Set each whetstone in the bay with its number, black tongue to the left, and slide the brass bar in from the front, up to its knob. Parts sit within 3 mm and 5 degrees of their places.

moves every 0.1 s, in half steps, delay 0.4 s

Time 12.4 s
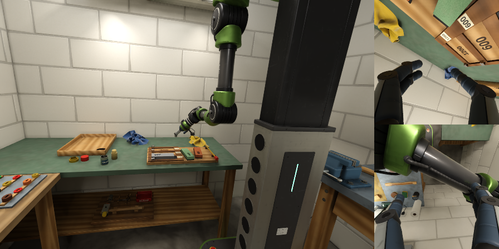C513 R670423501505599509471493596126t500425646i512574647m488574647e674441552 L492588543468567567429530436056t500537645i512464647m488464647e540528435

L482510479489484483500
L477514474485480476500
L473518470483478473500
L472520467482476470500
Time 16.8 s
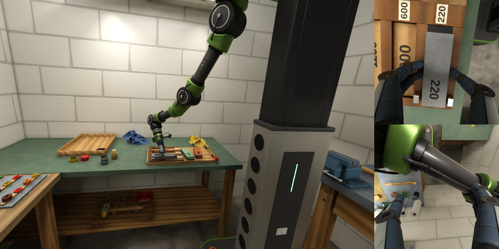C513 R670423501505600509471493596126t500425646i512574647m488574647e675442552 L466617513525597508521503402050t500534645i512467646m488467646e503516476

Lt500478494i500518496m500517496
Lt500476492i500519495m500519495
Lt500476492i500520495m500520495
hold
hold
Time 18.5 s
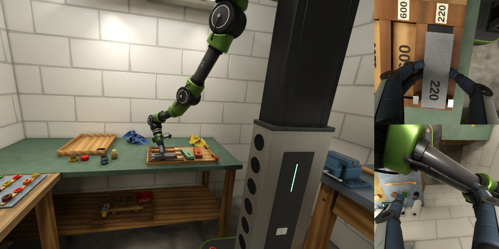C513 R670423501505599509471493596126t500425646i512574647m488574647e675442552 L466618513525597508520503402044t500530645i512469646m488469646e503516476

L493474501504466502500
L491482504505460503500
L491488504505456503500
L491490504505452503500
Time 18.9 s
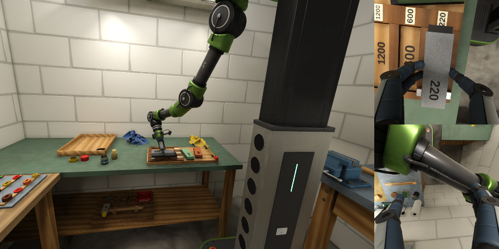C513 R670423501505599509471493596126t500425646i512574647m488574647e675441552 L466611513524597509524504403044t500530645i512469646m488469646e506519473

L492494502505452503500
L497496501504452502500
L501496498503452499500
L505496496503452499500
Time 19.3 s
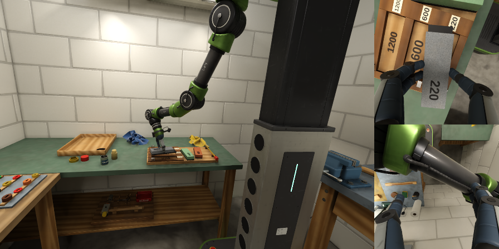C513 R670423501505599509471493596126t500425646i512574647m488574647e675442552 L465608514519597517544507411044t500530645i512469646m488469646e508520469

L506498492502452496500
L507498490502452496500
L508496493502452496500
L511496492502452496500
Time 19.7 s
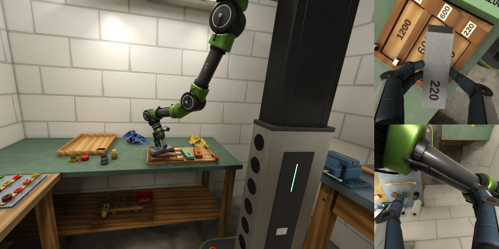C513 R670423501505599509471493596126t500425646i512574647m488574647e675442552 L463607515512596523568509427044t500530645i512469646m488469646e509522466

L511496492501452498500
L512496490499452497500
L512496490500452496500
L512496490500452496500
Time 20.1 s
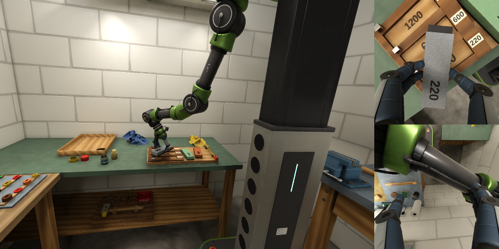C513 R670423501505599509471493596126t500425646i512574647m488574647e675442552 L464607514507596527584508447044t500530645i512469646m488469646e513524462

L512498490500452496500
L513498493499452497500
L513498493499452497500
L512496495499452497500
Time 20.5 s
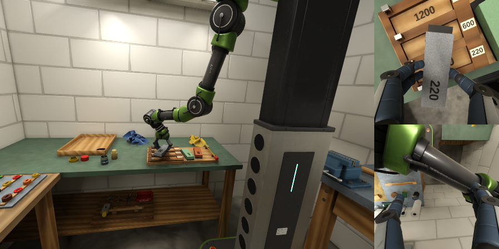C513 R670423501505599509471493596126t500425646i512574647m488574647e675442552 L466607513500596528597506477044t500530645i512469646m488469646e518526457

L510496494499452497500
L509496496498452499500
L508496498500452500500
L507496499500452500500
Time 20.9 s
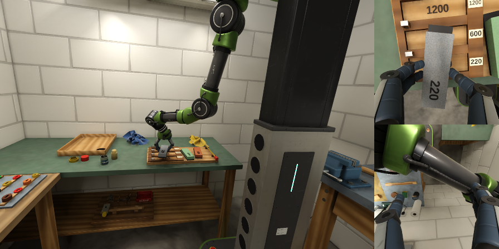C513 R670423501505599509471493596126t500425646i512574647m488574647e675442552 L468607512495596526600504506044t500530645i512469646m488469646e524527453

L505496498502452501500
L504496500502452501500
L504496500500452500500
L504496502500452500500
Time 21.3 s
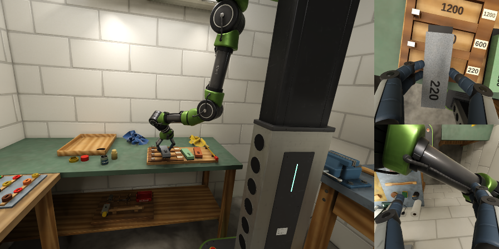C513 R670423501505599509471493596126t500425646i512574647m488574647e675442552 L469607512488597523594503534044t500530645i512469646m488469646e530528450

L504498500500452500500
L504498502501452503500
L505498503503452504500
L503496504502452505500
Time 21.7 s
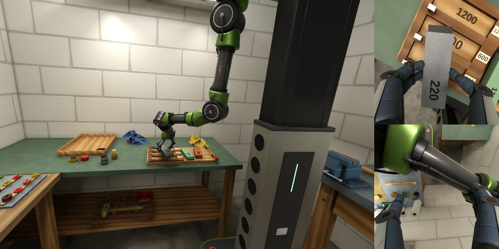C513 R670423501505599509471493596126t500425646i512574647m488574647e675442552 L470607512482597519580503560044t500530645i512469646m488469646e535529446

L504496502503452504500
L503496504502452505500
L504498502503452504500
L503498504502452505500
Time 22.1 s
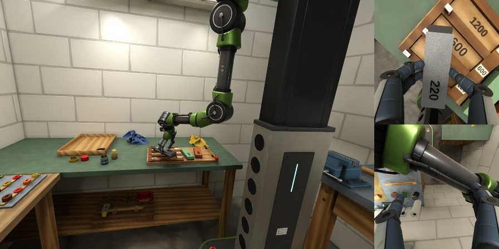C513 R670423501505599509471493596126t500425646i512574647m488574647e675442552 L470607512477597512559504581044t500530645i512469646m488469646e540529443

L503498504503452506500
L502502505503452506500
L503504504504452505500
L501510503504454505500
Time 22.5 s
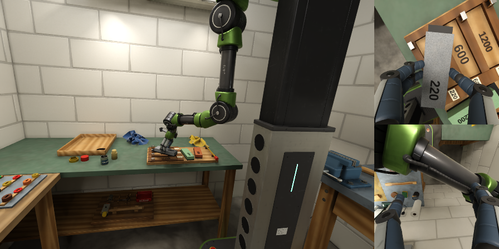C513 R670423501505599509471493596126t500425646i512574647m488574647e675442552 L471607513472596505533504594044t500530645i512469646m488469646e544529440

L501512503504458502500
L499514502504466502500
L499512502504474502500
L500506500502484501500
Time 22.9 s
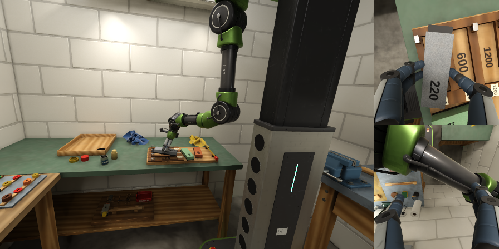C513 R670423501505600509471493596126t500425646i512574647m488574647e675442552 L471608514468595498505504600044t500530645i512469646m488469646e544528438

hold
hold
L501498498
hold
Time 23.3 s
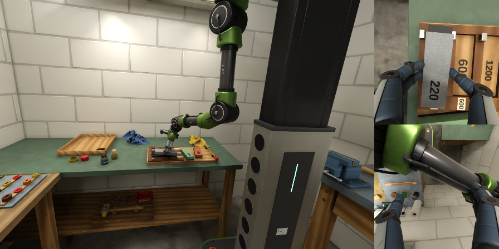C513 R670423501505600509471493596126t500425646i512574647m488574647e675442552 L470611514468595493483501598044t500530645i512469646m488469646e543529438

hold
L499504497
L497512496501500503500
L497516496
L499516497
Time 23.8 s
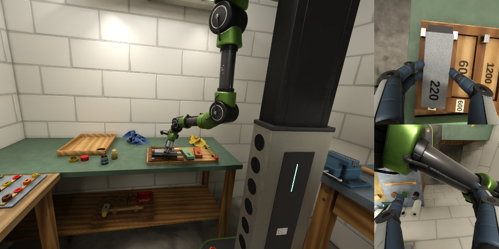C513 R670423501505600509471493596126t500425646i512574647m488574647e675442552 L471611514468595492479501598044t500530645i512469646m488469646e543529438

L502512496
L504508493
L505506496499500497500
L505504498500498496500
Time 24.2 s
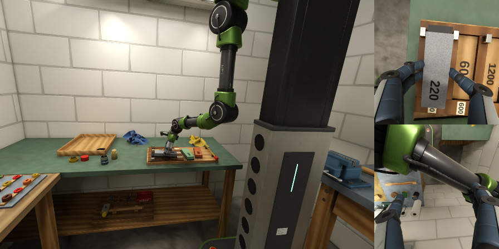C513 R670423501505600509471493596126t500425646i512574647m488574647e675442552 L470613514468594492479501598044t500530645i512469646m488469646e543529439

L503506499498498490500
L500508500499500488500
L496508498499500488500
L496506498500500491500
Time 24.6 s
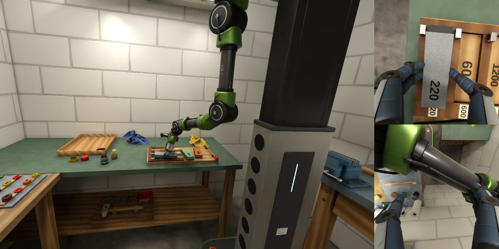C513 R670423501505600509471493596126t500425646i512574647m488574647e675442552 L471616514467594492479501598044t500530645i512469646m488470646e542529439

L498502499
hold
hold
L499500497
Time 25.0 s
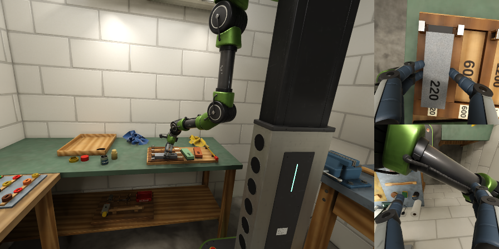C513 R670423501505599509471493596126t500425646i512574647m488574647e675442552 L471617514473596491479503598044t500530645i512469646m488469646e541529441

hold
L499498497
hold
hold
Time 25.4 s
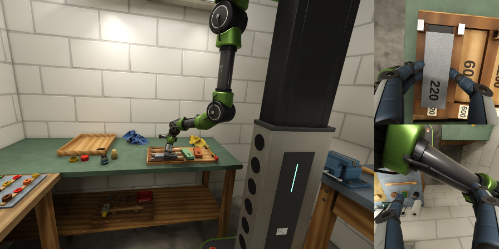C513 R670423501505600509471493596126t500425646i512574647m488574647e675442552 L471618514475596491479503598044t500530645i512469646m488469646e540529442

hold
L501500498t500481495i500517496m500517496
Lt500492499i500507499m500507499
Lt500501500i500499500m500499500
Lt500502500i500498500m500498500
Lt500503500i500497500m500497500
L498500499i500497500m500497500
Li500498500m500498500
hold
Lt500501500
L499492497
L500482496t500501500
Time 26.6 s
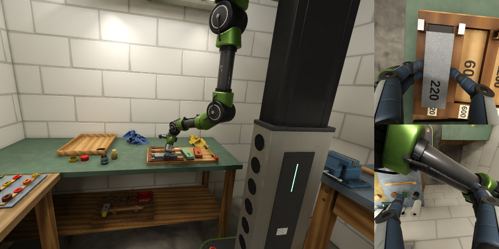C513 R670423501505599509471493596126t500425646i512574647m488574647e675442552 L471618514475597491479503598051t500534645i512466647m488467647e540529442

L505472498500508500500t500501500
L514466503502518501500t500502500i500499500m500498500
L525466509503528504500
L533466511503534504500
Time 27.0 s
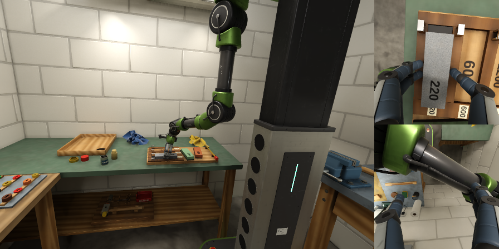C513 R670423501505600509471493596126t500425646i512574647m488574647e675442552 L470617514475597491479503598052t500535645i512466647m488466647e540529442

L536468513503540504500i500499500
L539472512504544502500
L540476514504546502500
L542480515505548503500
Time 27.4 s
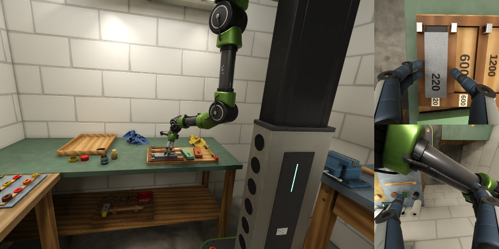C513 R670423501505600509471493596126t500425646i512574647m488574647e675442552 L473612515473596495490502599055t500536645i512465647m488464647e542529439

L542484515504548505500
L542486515504548505500
L542490515503548504500
L542492515504548502500
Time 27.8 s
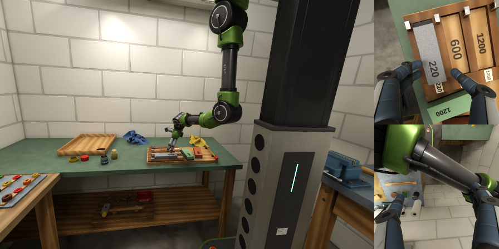C513 R671423501505600509471493596126t500425646i512574647m488574647e675442552 L480607518471596504516501599055t500537645i512464647m488464647e546528435

L542496515504548502500
L542498515505548503500
L542500515504548505500
L543504514504548505500
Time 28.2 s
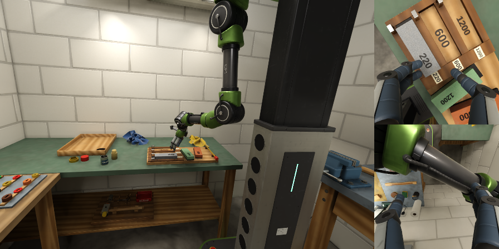C513 R671423501505600509471493596126t500425646i512574647m488574647e675442552 L487605521471595514543500590055t500537645i512464647m488464647e547528433

L541508513503548504500
L540510514504548502500
L537514515504548502500
L535516514504546502500
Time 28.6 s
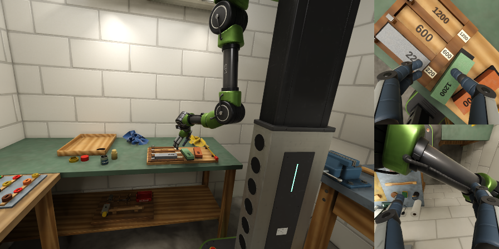C513 R671423501505600509471493596126t500425646i512574647m488574647e675442552 L495604524474594524567499574055t500537645i512464647m488464647e548528432

L533518511504542502500
L527514510502534501500
L518510505502524501500
hold
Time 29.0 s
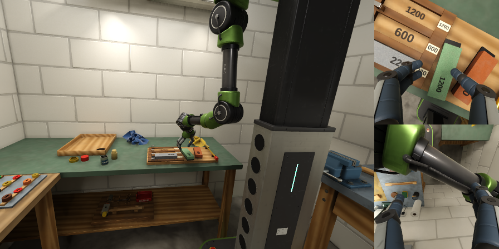C513 R671423501505600509471493596126t500425646i512574647m488574647e675442552 L502606527481593533586500552055t500537645i512464647m488464647e546528433

hold
hold
hold
hold
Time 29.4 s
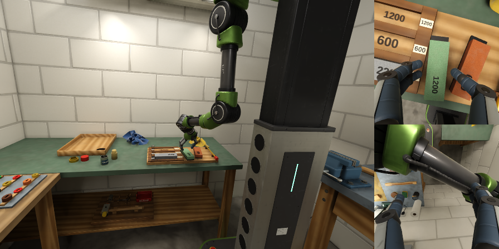C513 R670423501505600509471493596126t500425646i512574647m488574647e675442552 L507609529486592537594500534055t500537645i512464647m488464647e544528436

L498500499
hold
hold
L498500499
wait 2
L499518497
L499536497
L501546498498500499500
L500538500t500497500i500503500m500503500
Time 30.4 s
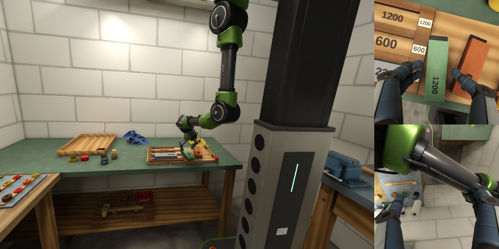C513 R671423501505600509471493596126t500425646i512574647m488574647e675442552 L507609529487592537594500533055t500537645i512464647m488464647e544528436

L500526500t500496500m500504500
L499516497t500498500m500503500
Lt500495499i500505499m500504499
Lt500500501i500501500m500501500
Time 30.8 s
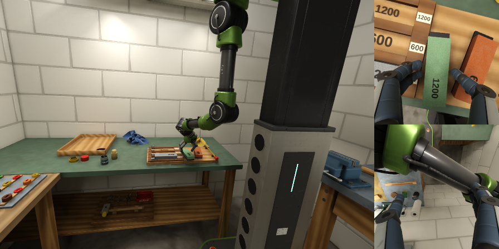C513 R671423501505600509471493596126t500425646i512574647m488574647e675442552 L507615529487592537594500533055t500537645i512464647m488464647e543529438

Li500499500
Li500499500m500504500
hold
Lm500505500
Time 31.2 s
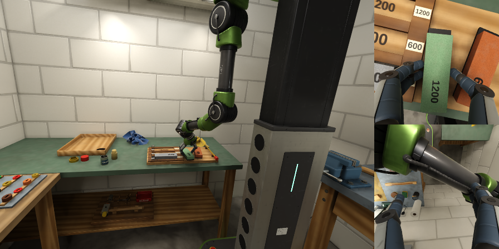C513 R670423501505600509471493596126t500425646i512574647m488574647e675442552 L507618529487592536594500533048t500533645i512468646m488468646e541529439

Lt500490498i500506499m500505499
Lt500481494i500513497m500512497
Lt500474491i500519496m500517495
Lt500476492i500517496m500518495
Lt500477493i500519496m500520495
hold
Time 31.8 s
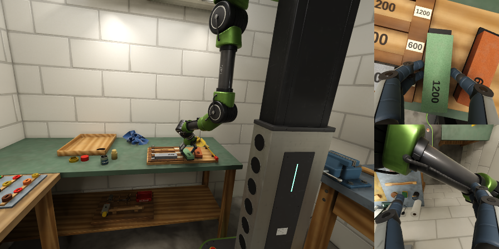C513 R670423501505600509471493596126t500425646i512574647m488574647e675442552 L506618529487592536594500533048t500534646i512468646m488470647e541529439

hold
L499488497
L498476499500498500500
L489466503500490500500
L479462509501480498500
L467458514501468498500
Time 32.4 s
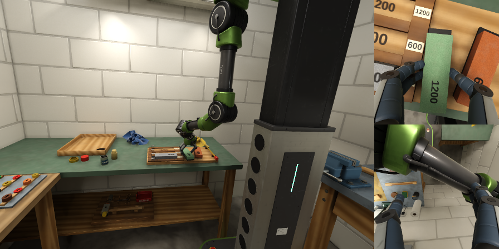C513 R671423501505600509471493596126t500425646i512574647m488574647e675442552 L507618529487592536594500533044t500531645i512470646m488470646e541529439

L456458522501458498500
L448464525500452500500
L443472526500448500500i500509497m500524492
L438478528500446500500
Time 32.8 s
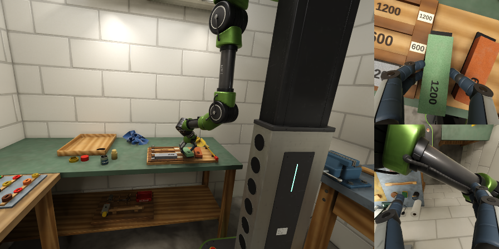C513 R671423501505600509471493596126t500425646i512574647m488574647e675442552 L506614530486593535593500537044t500531645i512470647m488470647e542529438

L436486527498444499500t500479495i500503499m500527491
L431494527496442503500t500476494m500525492
L428506525494442503500
L431516522491442504500
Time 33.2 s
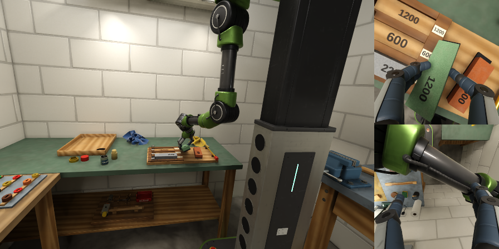C513 R672423501505600509471493596126t500425646i512574647m488574647e675442552 L500607534481593532582497557040t500531644i512484643m488465649e542529439

L440520523490444502500t500481496i500503500m500519495
L450504526495448502500t500514507i500488504m500491504
L456502522497450501500
L471500512500466500500m500487504
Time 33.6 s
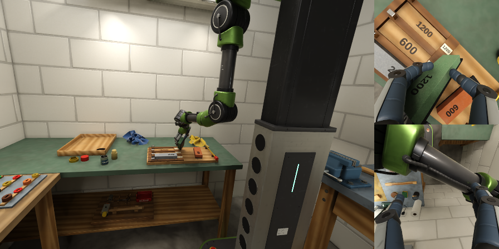C513 R672424501505600509471493596126t500425646i512574647m488574647e674442552 L491602539475593528562493578028t500524641i512486643m488472646e540529442

L486498506500482500500
hold
hold
hold
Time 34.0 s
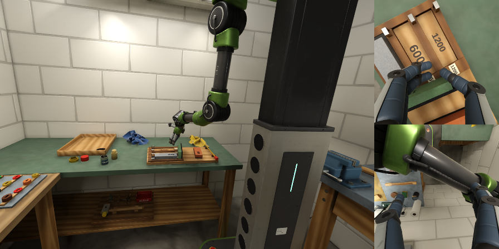C513 R669423502505600509471493596126t500425646i512574647m488574647e675442552 L480606543469594515535497594022t500519644i512480645m488481645e536529447

L500500496501508498500t500502500i500498500m500498500
L506498492501518498500
L512496486500528496500
L514496482500534496500
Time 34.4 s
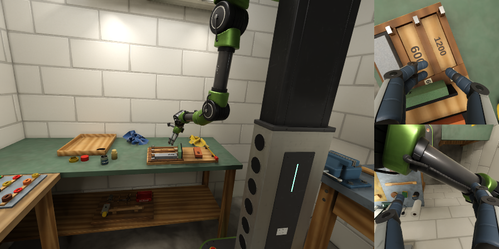C513 R671423501505600509471493596126t500425646i512574647m488574647e675442552 L479605544467594512527497596034t500526646i512475646m488475646e535529449

L515496481500538496500
L515496481500542496500
L517496482501546494500
L518496480499546493500
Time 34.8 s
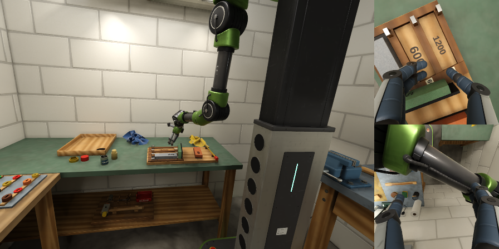C513 R670423501505600509471493596126t500425646i512574647m488574647e675442552 L479605543470594515535497594038t500528646i512473647m488473646e535529448

L518496478499548493500
L518496478499548493500
L518496478501548494500
L518498480501548494500
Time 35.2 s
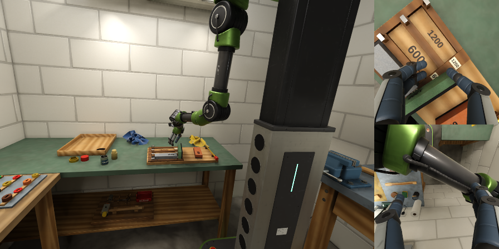C513 R671423501505599509471493596126t500425646i512574647m488574647e675442552 L482605540477595521557495582038t500528646i512473647m488473646e536529447

L518498480499548493500
L518498480498546495500
L518498480498546495500
L517496482500544496500
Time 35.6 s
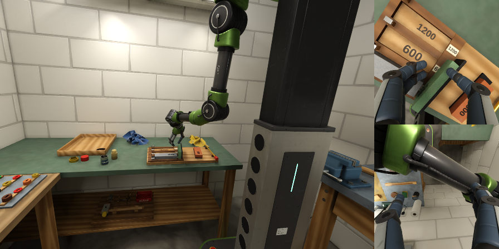C513 R670423501505600509471493596126t500425646i512574647m488574647e675442552 L486604537487596527577493563038t500528646i512473647m488473646e534529449

L514498482499542493500
L514498482499538493500
L512498486498534495500
L511498488499528497500
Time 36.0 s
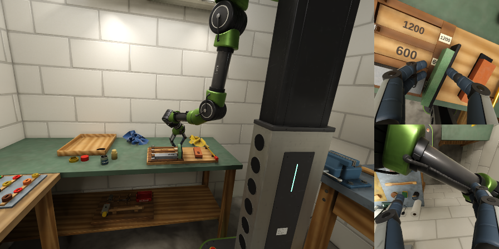C513 R670423501505600509471493596126t500425646i512574647m488574647e675442552 L489604534498596529592490539038t500528646i512473647m488473646e532528451

hold
L503498495501508498500
hold
hold
